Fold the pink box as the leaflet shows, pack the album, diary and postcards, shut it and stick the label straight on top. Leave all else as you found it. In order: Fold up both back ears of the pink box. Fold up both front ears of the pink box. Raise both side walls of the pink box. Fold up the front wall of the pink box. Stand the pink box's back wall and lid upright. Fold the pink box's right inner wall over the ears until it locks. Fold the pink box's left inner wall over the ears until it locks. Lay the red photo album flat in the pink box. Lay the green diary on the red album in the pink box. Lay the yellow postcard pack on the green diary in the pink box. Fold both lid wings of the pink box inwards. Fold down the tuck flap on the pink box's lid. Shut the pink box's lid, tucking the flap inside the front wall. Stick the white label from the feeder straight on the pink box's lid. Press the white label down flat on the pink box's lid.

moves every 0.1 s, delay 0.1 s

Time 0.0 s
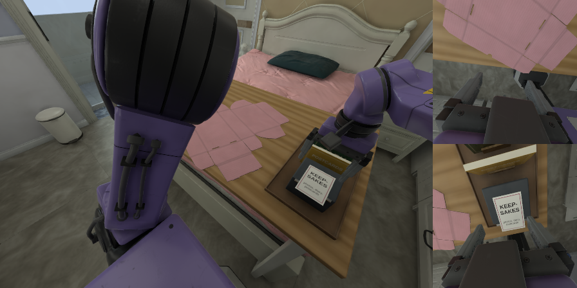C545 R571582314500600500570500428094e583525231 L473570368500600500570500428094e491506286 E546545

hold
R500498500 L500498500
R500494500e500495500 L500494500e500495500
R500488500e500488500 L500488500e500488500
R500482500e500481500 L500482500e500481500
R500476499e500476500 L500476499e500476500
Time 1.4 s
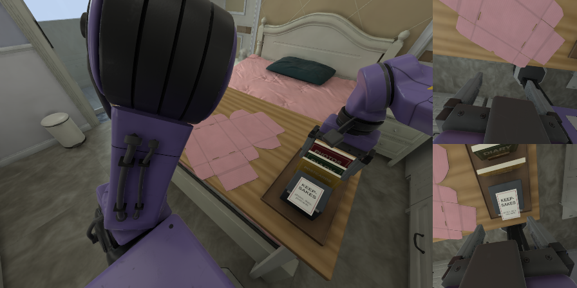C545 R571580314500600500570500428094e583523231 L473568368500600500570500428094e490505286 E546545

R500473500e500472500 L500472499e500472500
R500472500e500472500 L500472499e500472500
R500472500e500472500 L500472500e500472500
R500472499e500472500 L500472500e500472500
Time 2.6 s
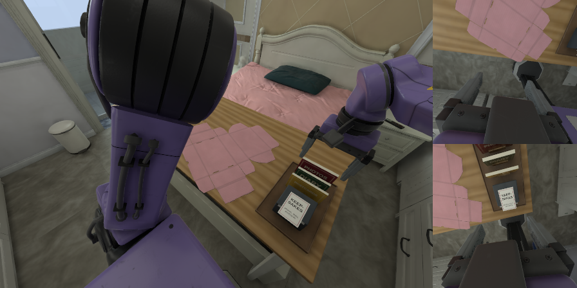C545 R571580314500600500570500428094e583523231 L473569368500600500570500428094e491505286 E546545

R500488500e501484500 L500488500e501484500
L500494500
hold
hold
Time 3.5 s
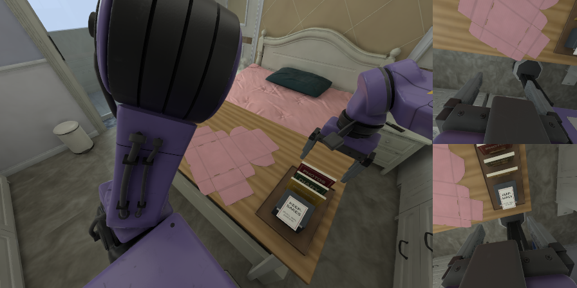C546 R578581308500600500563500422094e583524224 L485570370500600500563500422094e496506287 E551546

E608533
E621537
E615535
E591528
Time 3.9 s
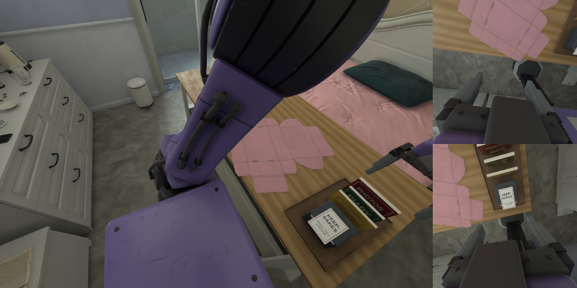C555 R605578266500600500521500402094e570522189 L551567364500600500520500402094e522503285 E578555

hold
hold
hold
hold
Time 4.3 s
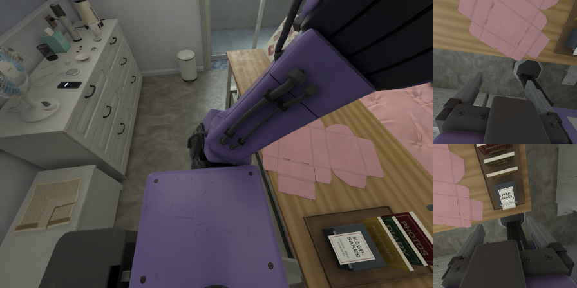C557 R608578252500600500507500400094e564521181 L568566357500600500507500400094e529503283 E586557

hold
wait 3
Le492495505
Le484492510
hold
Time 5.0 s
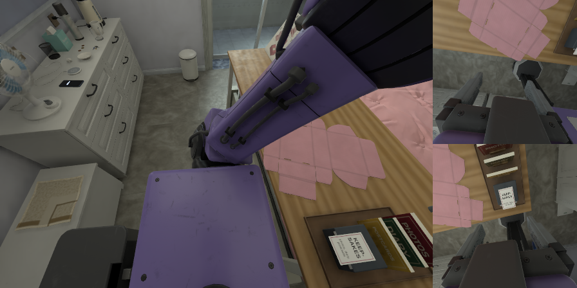C557 R608578252500600500507500400094e564521181 L568567357500600500507500400094e527502284 E586557

Le488495507
hold
hold
hold
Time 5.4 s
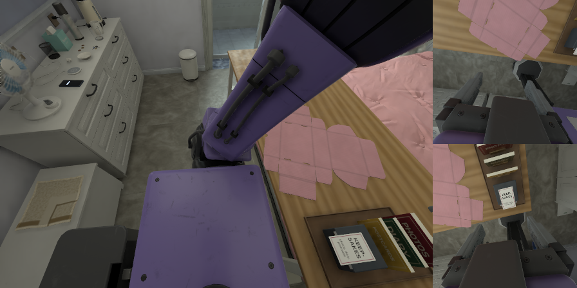C557 R608578252500600500507500400094e564521181 L568566357500600500507500400094e524500286 E586557

hold
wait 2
B500500503
B500500508
B500500515
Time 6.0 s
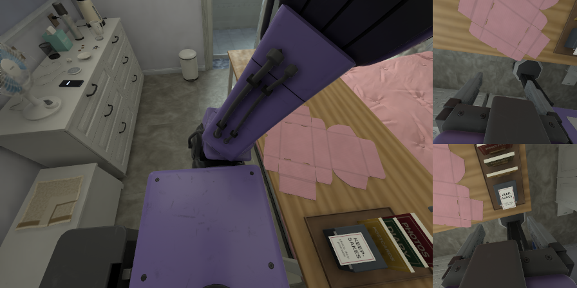C557 R608578252500600500507500400094e564521181 L568566357500600500507500400094e524500286 E586557

B500500522
L499500501 B500500530
R499500501 B500500537
L498500501 B500500543
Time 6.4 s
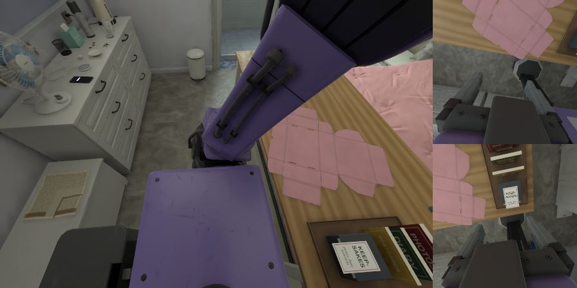C557 R608578252500600500507500400094e564521182 L568566357500600500507500400094e523500286 E586557

R499500501 B500500548
B500500554
B500500560
B500500565
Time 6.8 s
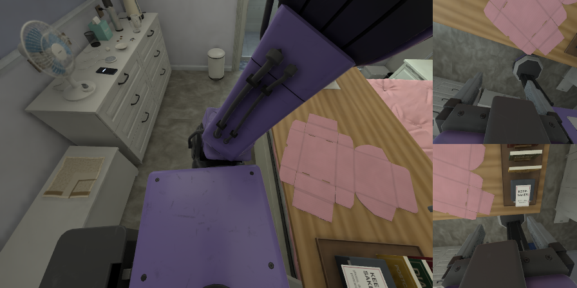C557 R608578253500600500507500400094e565521183 L568566357500600500507500400094e522500287 E586557

L499500501 B500500570
R500499501 B500500574
B500500578
B500500581
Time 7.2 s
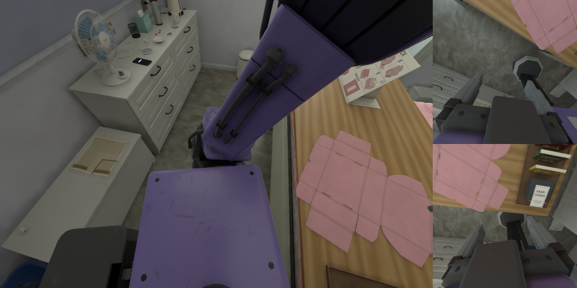C557 R608578253500600500507500400094e565521184 L567566357500600500507500400094e522500287 E586557

R499500500 B500500585
B500500587
L499500500 B500500588
B500500589
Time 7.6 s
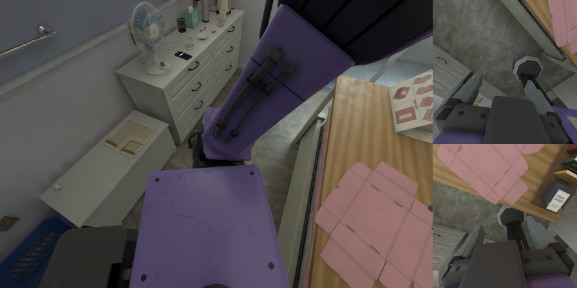C557 R608578253500600500507500400094e564521181 L567566357500600500507500400094e523500286 E586557

B500500590
B500500591
B500500590
B500500589
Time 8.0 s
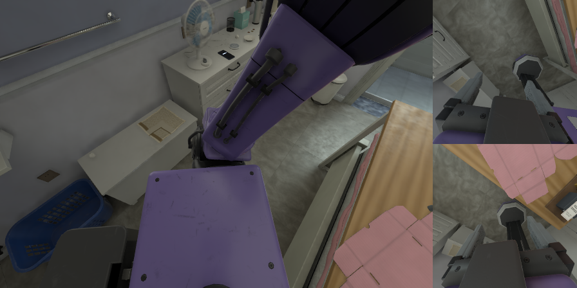C557 R608578253500600500507500400094e564521181 L567566357500600500507500400094e523500286 E586557

B500500587
B500500585
B500500582
B500500579
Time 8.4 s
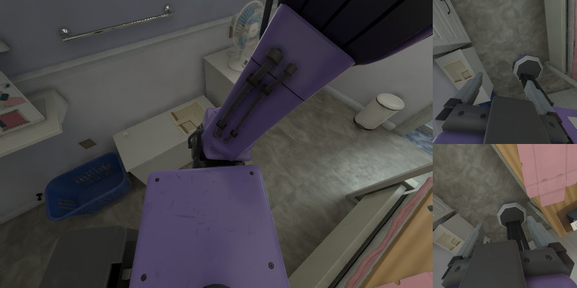C557 R608578253500600500507500400094e564521181 L567566357500600500507500400094e523500286 E586557

B500500575
B500500570
B500500565
B500500561
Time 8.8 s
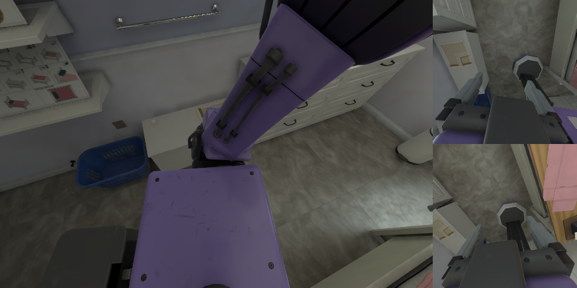C557 R608578253500600500507500400094e565521183 L567566357500600500507500400094e522500286 E586557

B500500556
L501499499 B500500550
B500500543
R500500499 B500500536
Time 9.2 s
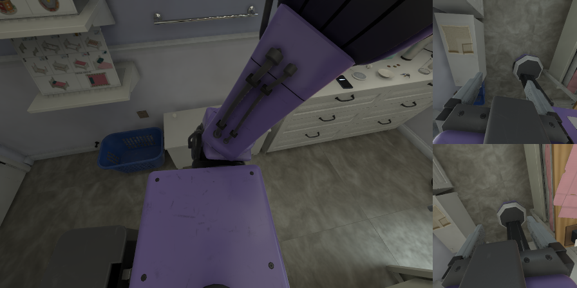C557 R608578253500600500507500400094e564521181 L568566357500600500507500400094e524500286 E586557

B500500530
R500500498 B500500523
L500500499 B500500516
R500500498 L501500498 B500500509
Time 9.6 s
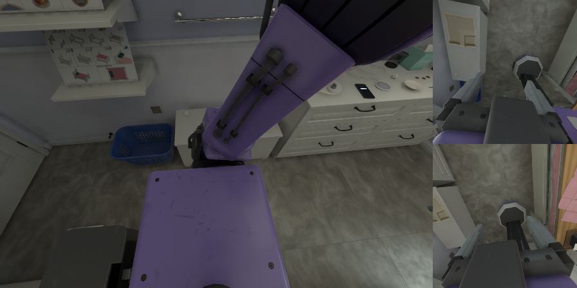C557 R608578252500600500507500400094e564521181 L568566357500600500507500400094e523500286 E586557

B501500503
B506500500
B515500499
B524500500
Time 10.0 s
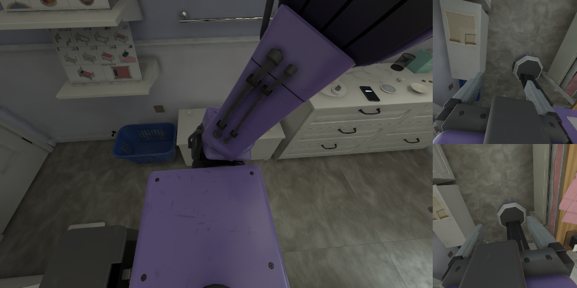C557 R608577252500600500507500400094e566521181 L568566356501600500507500400094e526500286 E586557

B532500500
B539500500
B547500500
R501500500 L501500500 B553500500
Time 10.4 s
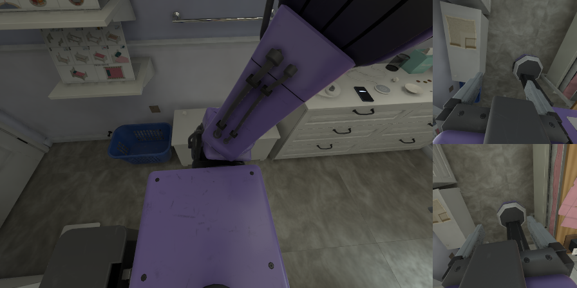C557 R608578252500600500507500400094e564521181 L568566356501600500507500400094e524500285 E586557

B559500500
B564500500
B569500500
B572500500
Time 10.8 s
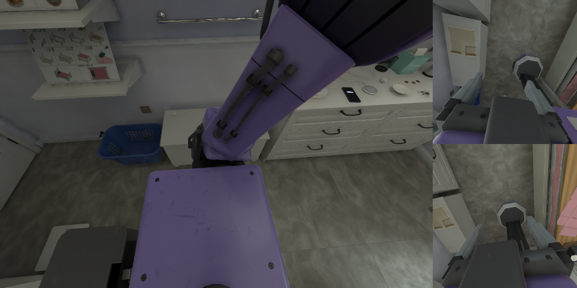C557 R608577252500600500507500400094e564521181 L568566356501600500507500400094e524500286 E586557

B574500500
B575500501
B575500501
B574500500
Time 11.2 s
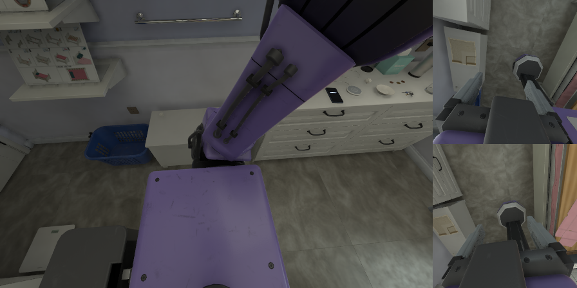C557 R608578252500600500507500400094e567521181 L568566356500600500507500400094e527500286 E586557

B573500500
B570500500
B567500501
B562500500
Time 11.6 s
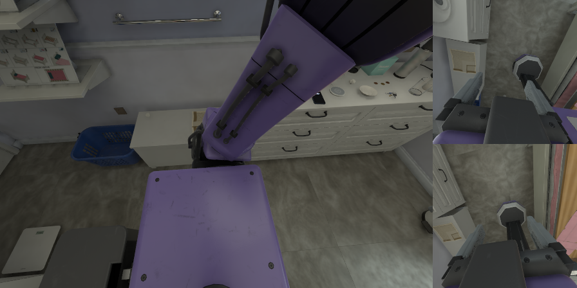C557 R608578252500600500507500400094e566521181 L568566356500600500507500400094e527500286 E586557

B557500500
B550500500
B543500500
B536500500
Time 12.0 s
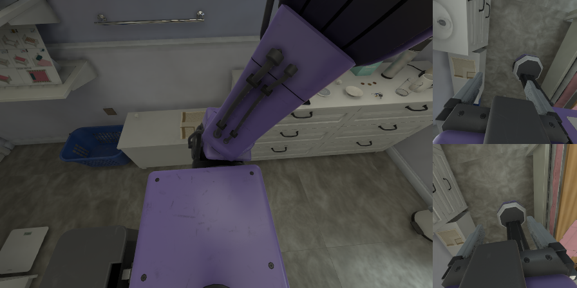C557 R608578252500600500507500400094e565521181 L568566356500600500507500400094e525500286 E586557

B528500500
B520500500
B511500500
hold
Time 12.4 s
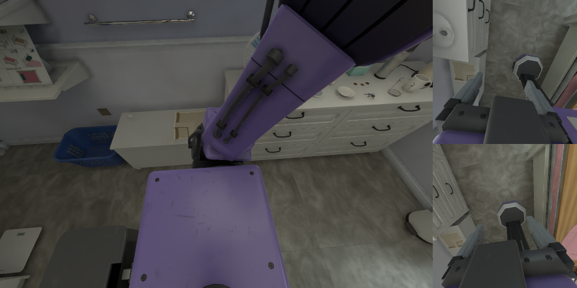C557 R608578252500600500507500400094e563521181 L568567356500600500507500400094e523500286 E586557

B500500496
B499500489
B499500482
B500500476
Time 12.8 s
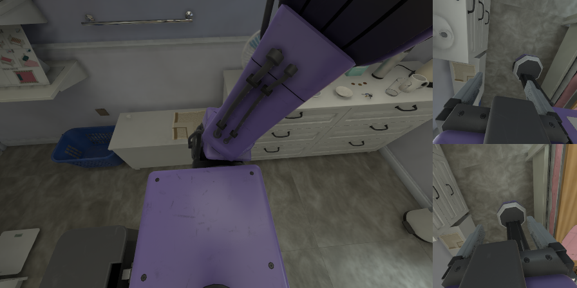C557 R608577252500600500507500400094e564521180 L568566356501600500507500400094e525500285 E586557

R502501498 B500500470
L501500499 B500500464
B500500459
R499499499 L500499499 B500500454
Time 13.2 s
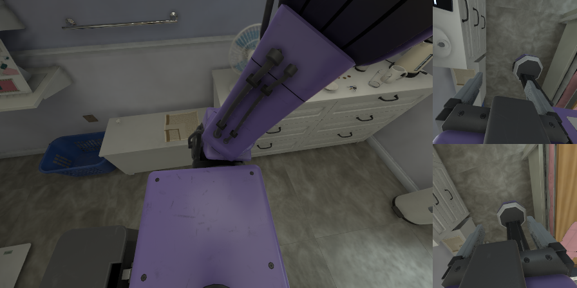C557 R608578252500600500507500400094e564521181 L568566356500600500507500400094e524500285 E586557

B500500449
B500500443
B500500438
R500500499 L500500499 B500500434
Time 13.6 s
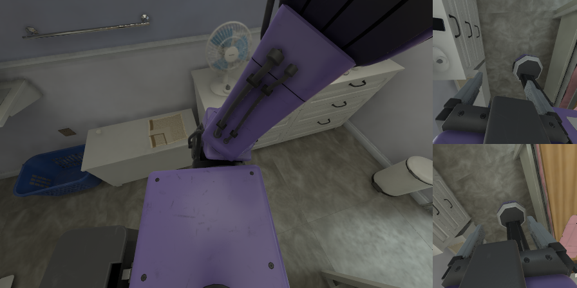C557 R608578252500600500507500400094e562521179 L568566356500600500507500400094e525500285 E586557

B500500430
B500500426
L500499499 B500500422
R500500499 B500500420
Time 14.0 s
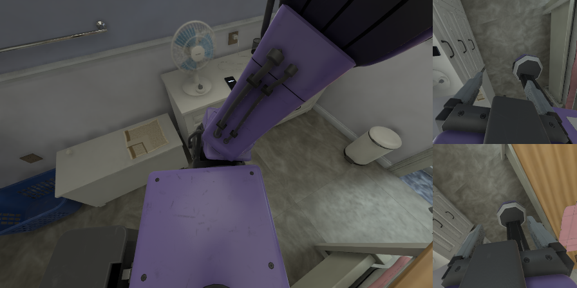C557 R608578252500600500507500400094e562521178 L568566356500600500507500400094e525500284 E586557

B500500417
L500500499 B500500415
B500500412
B500500411
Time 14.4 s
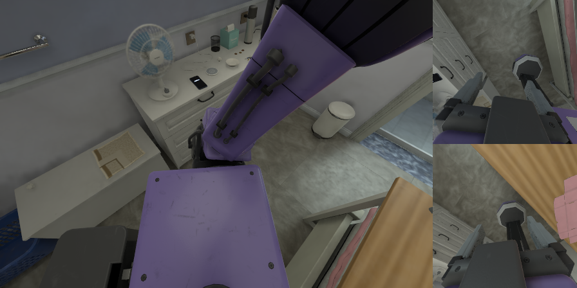C557 R608578252500600500507500400094e564521180 L568566356500600500507500400094e524500285 E586557

B500500409
B500500409
B500500409
B500500409
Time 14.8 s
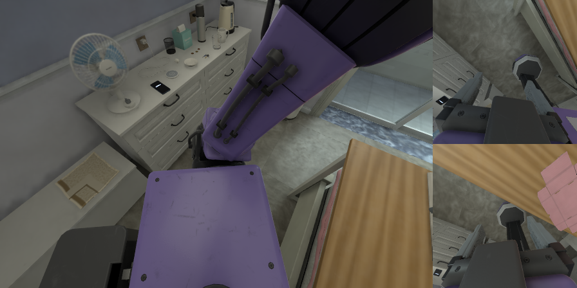C557 R608578252500600500507500400094e562521178 L568566356500600500507500400094e525500284 E586557

B500500409
B500500411
B500500413
B500500414
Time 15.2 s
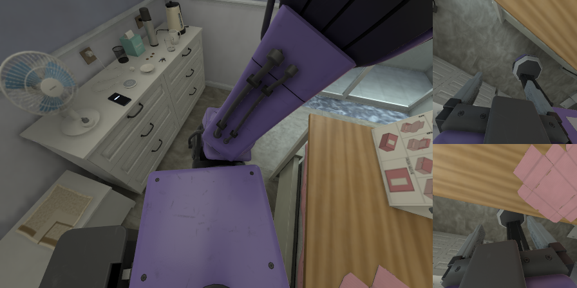C557 R608578252500600500507500400094e564521180 L568566356500600500507500400094e524500286 E586557

B500500416
B500500419
B500500423
B500500426
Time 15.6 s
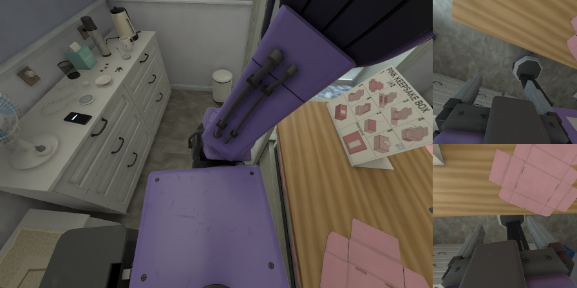C557 R608578252500600500507500400094e562521178 L568566356500600500507500400094e525500285 E586557

B500500430
B500500434
B500500439
B500500444
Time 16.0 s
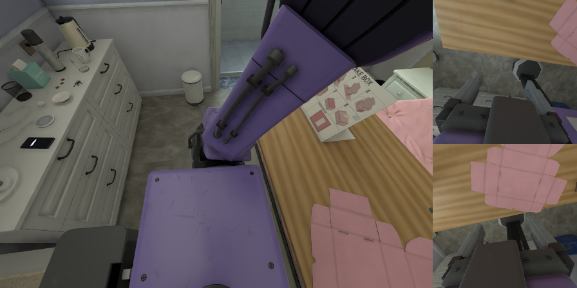C557 R608578252500600500507500400094e564521181 L568566356500600500507500400094e524500286 E586557

L499500501 B500500449
B500500454
R499499501 B500500459
B500500465
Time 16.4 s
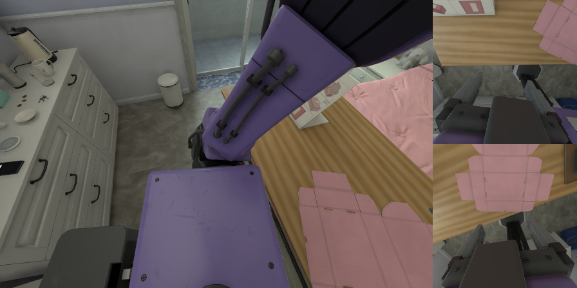C557 R608578252500600500507500400094e564521181 L568566356500600500507500400094e524500286 E586557

B500500471
R500500501 L499500500 B500500478
B500500484
L498500501 B500500490
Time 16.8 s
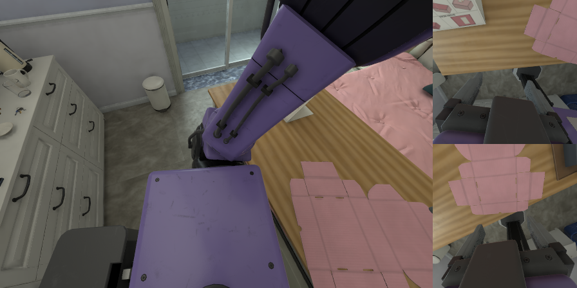C557 R608578252500600500507500400094e564521181 L568566356500600500507500400094e524500286 E586557

R499500501
hold
hold
hold
